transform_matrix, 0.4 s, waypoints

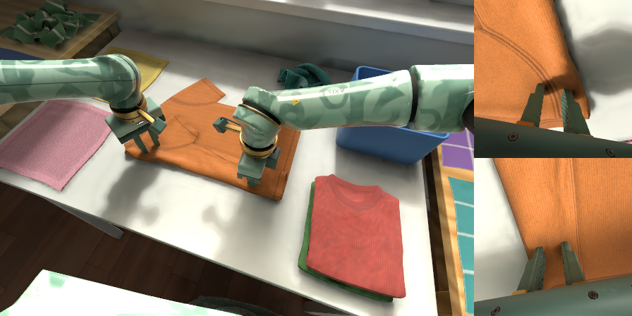R 449 26 17, 0 -1 -100, 99 -12 0, 23. L 484 305 17, -1 1 -100, -78 62 1, 24. Base. Head 12 57. Camera 187 14 500, 53 11 -84, 20 -98 0
right matrix: 0.125 0.992 -0.002 0.449 0.992 -0.125 -0.007 0.026 -0.007 -0.001 -1.000 0.017; gripper: 0.023
left matrix: -0.620 -0.785 -0.008 0.484 -0.785 0.620 0.014 0.305 -0.006 0.015 -1.000 0.017; gripper: 0.024
base: 0.000 0.000 0.000
head: 0.202 1.001

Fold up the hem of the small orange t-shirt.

right matrix: 0.124 0.992 -0.005 0.416 0.992 -0.124 -0.007 0.034 -0.007 -0.004 -1.000 0.015
left matrix: -0.620 -0.784 -0.015 0.451 -0.784 0.620 0.006 0.312 0.004 0.015 -1.000 0.015
